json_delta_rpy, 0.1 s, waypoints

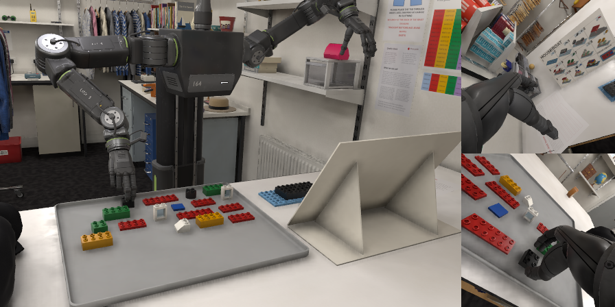R 373 -428 41, 0 0 -100, 98 -21 0, 42, tips 13 12 104, 20 67 105, 5 67 105, -8 34 56, -17 33 50. L 499 298 424, 0 0 -100, -100 0 0, 81, tips 13 10 103, 18 -89 104, 3 -89 105, -11 -90 102, -24 -88 86. Base. Camera 1326 -808 471, -76 58 -29, 59 81 5

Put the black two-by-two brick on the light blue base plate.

{"right": {"position": {"x": 0.6, "y": 0.4, "z": -13.8}, "thumb": {"thumb_x": 0.1, "thumb_y": -0.1, "thumb_z": 0.0}, "index": {"index_x": 0.0, "index_y": 0.9, "index_z": 0.5}, "middle": {"middle_x": 0.0, "middle_y": -0.2, "middle_z": -0.8}, "ring": {"ring_x": 0.0, "ring_y": 0.0, "ring_z": 0.3}, "little": {"little_x": 0.3, "little_y": 0.0, "little_z": -1.0}}, "left": {"position": {"x": -0.1, "y": -0.1, "z": 0.0}}, "base": {"forward": 0.0, "left": 0.1, "turn_left": 0.0}}
